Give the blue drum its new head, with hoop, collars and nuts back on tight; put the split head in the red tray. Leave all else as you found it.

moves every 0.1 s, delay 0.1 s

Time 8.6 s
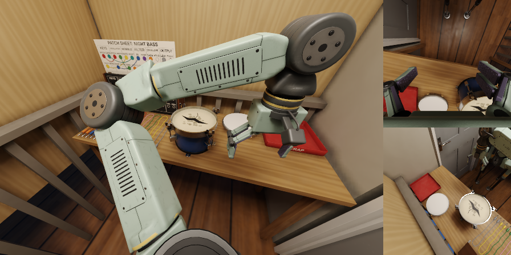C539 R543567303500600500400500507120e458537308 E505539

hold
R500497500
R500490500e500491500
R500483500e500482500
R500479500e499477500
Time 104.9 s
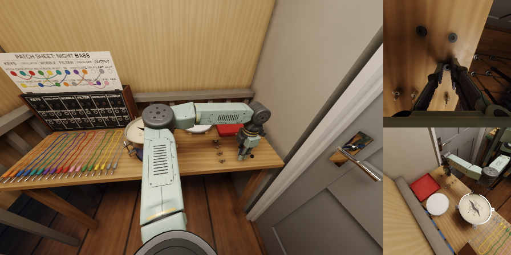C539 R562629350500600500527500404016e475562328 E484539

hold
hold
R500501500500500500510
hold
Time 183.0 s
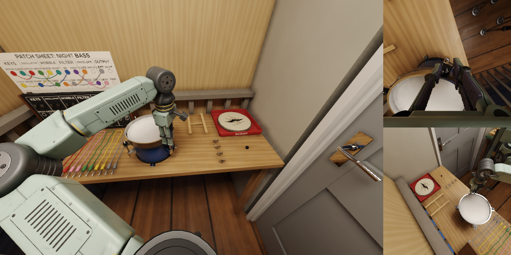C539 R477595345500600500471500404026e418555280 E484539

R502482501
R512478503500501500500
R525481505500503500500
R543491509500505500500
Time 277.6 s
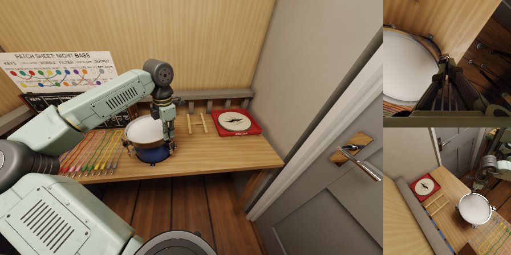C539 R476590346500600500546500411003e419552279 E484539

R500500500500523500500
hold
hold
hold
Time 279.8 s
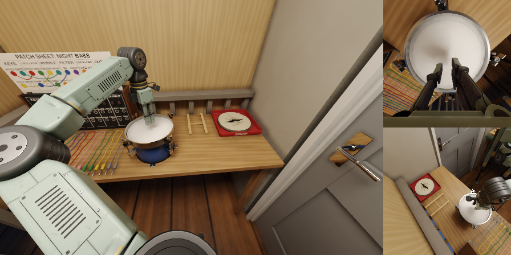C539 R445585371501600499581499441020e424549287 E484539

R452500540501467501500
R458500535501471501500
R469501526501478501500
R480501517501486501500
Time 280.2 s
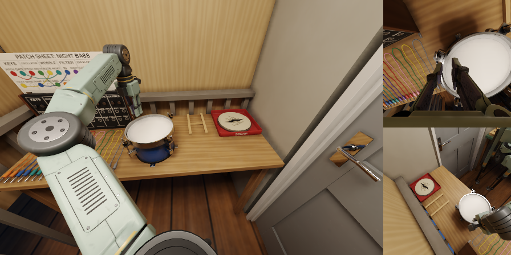C539 R428584385501600499598499478020e433550299 E484539

R491500508501493502500
R497500503
hold
hold
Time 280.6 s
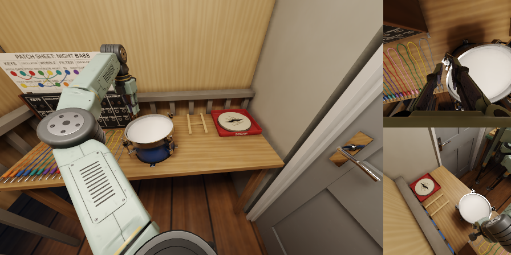C539 R426585387500600500599500484020e435550301 E484539

R499505500500504500500
R499510500500508500500
R500513500500510500500
R501513501500510500480
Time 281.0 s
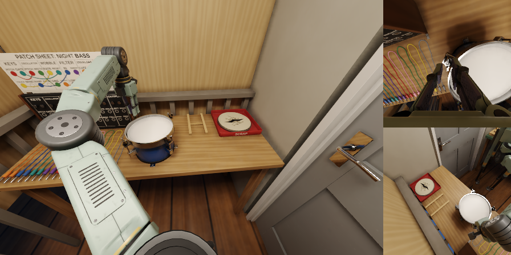C539 R425588387500600500597500475020e433551300 E484539

R501508501500507500500
R500504500
hold
R500500500500503500500
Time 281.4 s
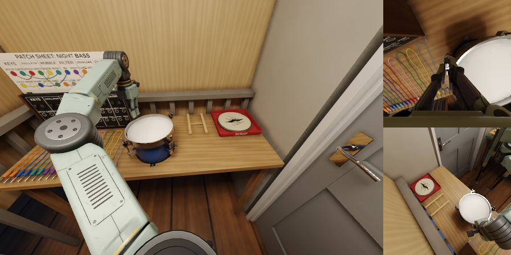C539 R426590387500600500595500469004e433552300 E484539

R500500500500522500500
R500500500500543500500
R500500500500556499500
R500500500500555500500
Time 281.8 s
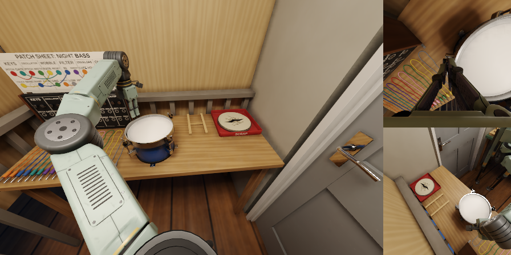C539 R426590387500600500569500427003e432553300 E484539

R500500500500548500500
R500500500500538500500
R500500500500524500500
hold
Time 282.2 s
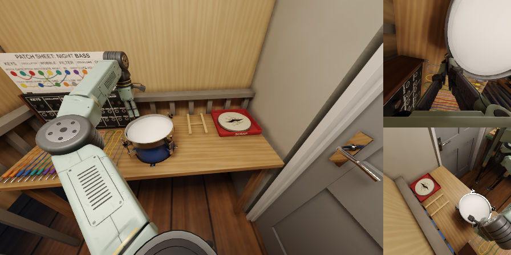C539 R426590387500600500524500403003e432554300 E484539

R500500500500504500500
hold
R499500500500503500514
hold
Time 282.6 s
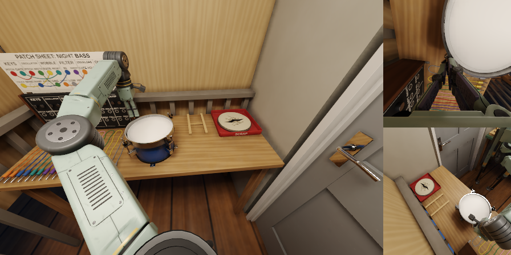C539 R425590387500600500522500402005e432554300 E484539

hold
hold
R501500500500500500500
hold
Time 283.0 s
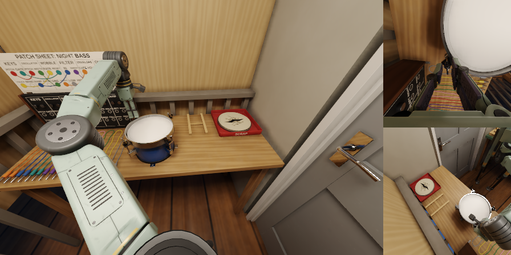C539 R425590387500600500520500402020e432554300 E484539

hold
hold
R500493499
R500487495500502500500
R501485484500506500500
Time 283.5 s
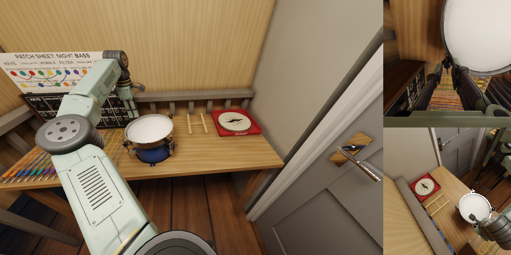C539 R426588386500600500519500402020e432553300 E484539

R502489471500510500500
R503494457500514500500
R505498446500518500500
R506500440499520499500
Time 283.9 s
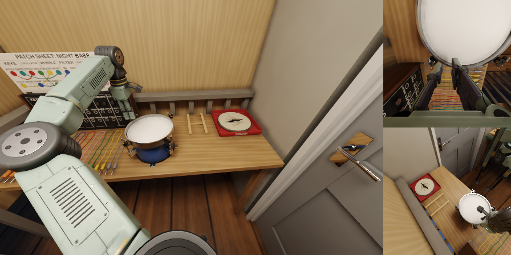C539 R427585370499600501501501400020e422551284 E484539

R506500440499520499500
R505500443499519499500e481498446
R504500449499518499500e488492450
R504500462499513499500e494492464
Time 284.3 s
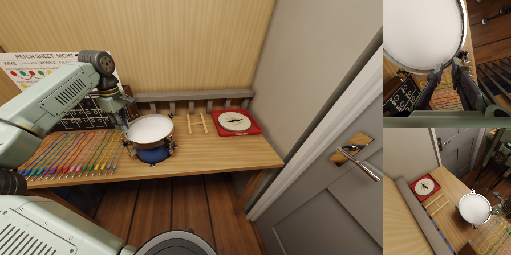C539 R429584348499600501474501403020e414550262 E484539

R503500476499508499500e496498479
R501500489
R500500497499502500500
hold
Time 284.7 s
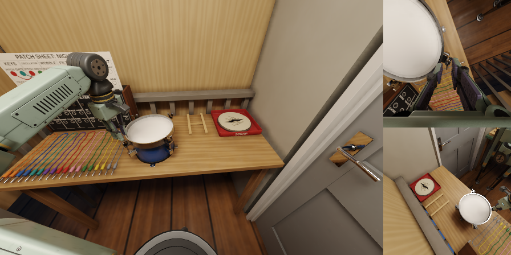C539 R430585341500600501467501406020e412550256 E484539

hold
R500504500500507500500
R500508500500513500500
R500513500500512500500
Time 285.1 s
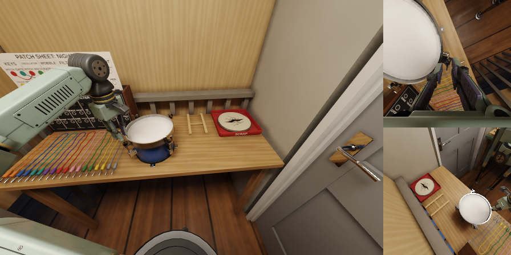C539 R430586341500600500458500409020e412551256 E484539

R500514500500506499500
R500509500500502500500
hold
hold
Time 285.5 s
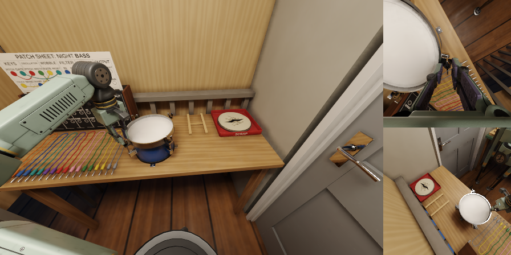C539 R430590341500600500453500412020e411554256 E484539

R500500500500500500480
hold
R500501500
hold
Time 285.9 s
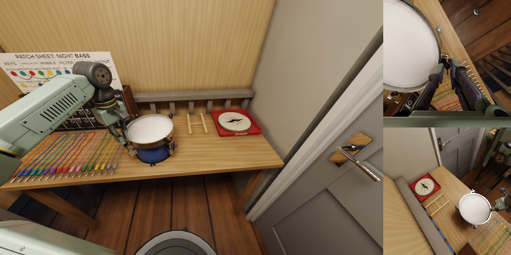C539 R430590341500600500453500412007e411554256 E484539

hold
hold
hold
R500500500
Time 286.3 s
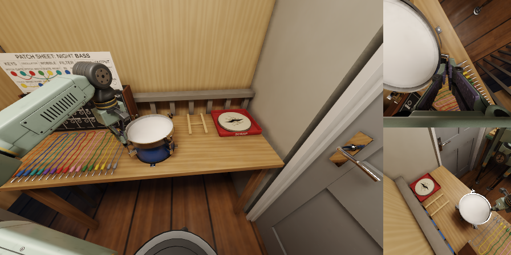C539 R430590341500600500453500412003e411554256 E484539

hold
hold
R500500500500504500500
R500500500500522500500e502494499
R500500500500543500500e501497500
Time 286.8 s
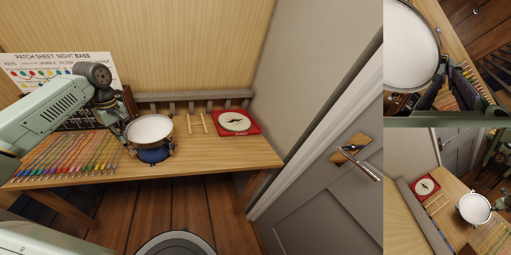C539 R430590341500600500443500418003e411553256 E484539

R500500500499555500500e501497499
R500500500499556500500e501498500
R500500500500548500500
R500500500500539500500
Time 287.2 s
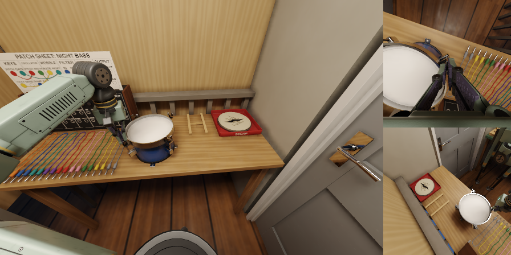C539 R430590341500600500402500482003e411553256 E484539

R500500500500523500500
R500500500500511500500
hold
hold
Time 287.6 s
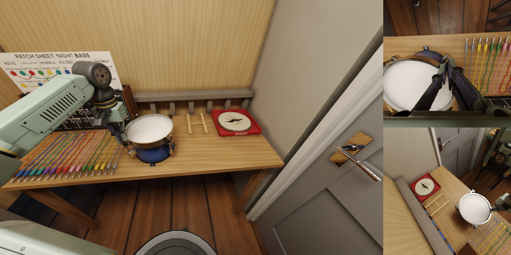C539 R430590341500600500400500495004e411554256 E484539

R500500500500502500514
hold
hold
hold
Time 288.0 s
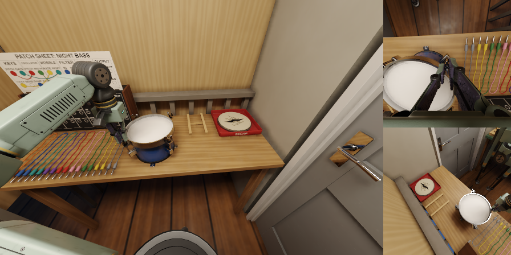C539 R430590341500600500400500496017e411554256 E484539

hold
hold
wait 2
R501493501
R504486505500497500500
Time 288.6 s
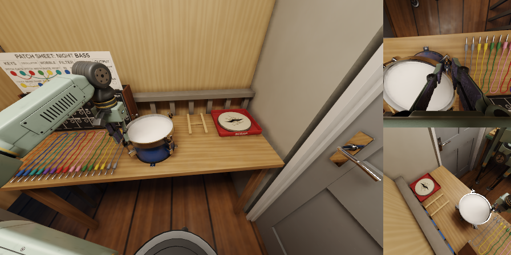C539 R430589341500600500400500497020e411554257 E484539

R513485515500490500500
R522490527500481500500
R532495539499473500500
R539498547500468500500
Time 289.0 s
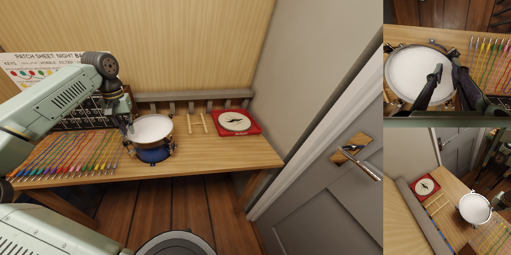C539 R438584351500600500404500473020e416549268 E484539

R542500550500466500500
R542500551501465500500
R542500551501465500500e535488548
R542500550501465500500
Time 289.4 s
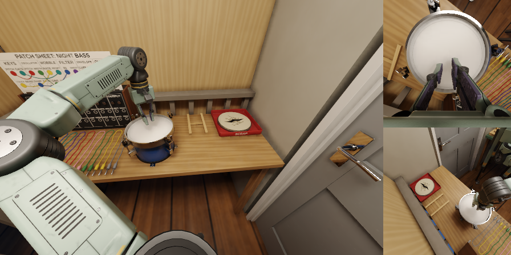C539 R455584372500600499427500431020e428544288 E484539

R540500548501466500500
R535501543501470501500
R525501531501478501500
R516500520501486500500
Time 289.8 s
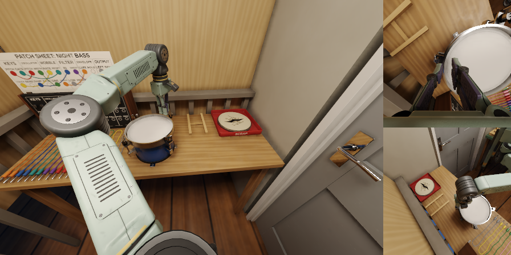C539 R469584389500600499461499408020e443543305 E484539

R507500510501493500500
hold
hold
hold
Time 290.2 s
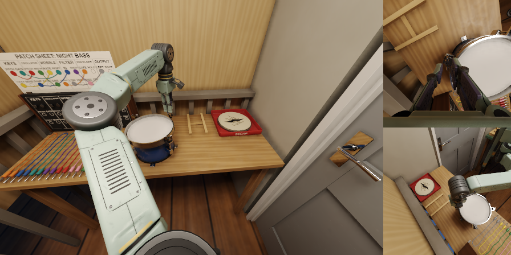C539 R471584391500600500467500406020e446543307 E484539

R500505500
R500510500
R499513500
R499512500500500500480
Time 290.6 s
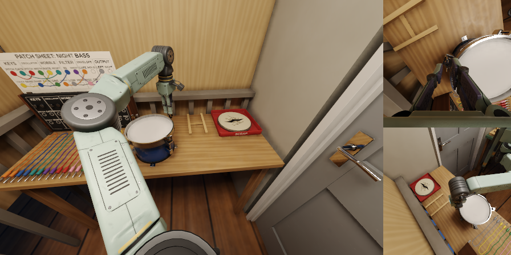C539 R471588391500600500467500406020e445544307 E484539

R500508500
R500504500
hold
R500501500500503500500
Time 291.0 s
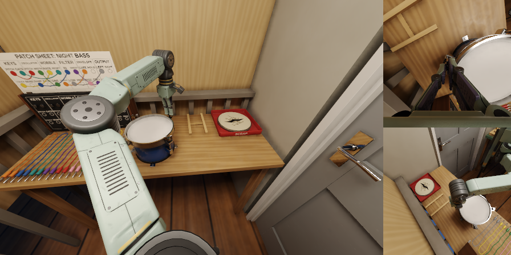C539 R471590391500600500467500406004e444545307 E484539

R500500500500518500500
R500500500500534500500
R500500500500543500500
R500500500500545500500
